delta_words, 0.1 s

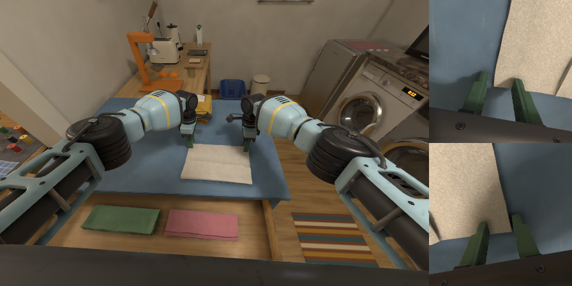R 143 513 441, 0 99 -13, 8 13 99, 33. L -107 511 462, 0 99 -12, -7 -11 -99, 33. Base. Head 3 48. Camera 1333, 0 74 67, 100 0 0

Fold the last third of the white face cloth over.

R down 4 L down 5 B500500500
